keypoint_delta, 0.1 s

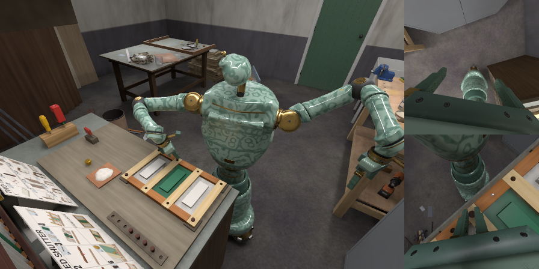R -125 747 794, 43 88 20, 43 0 -90, 14. L 629 609 513, 0 100 0, -91 0 -42, 110. Base. Camera 827, 1 61 80, 100 -1 0

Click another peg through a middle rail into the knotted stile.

R500505500503501492496501507 L500500500 B500500500
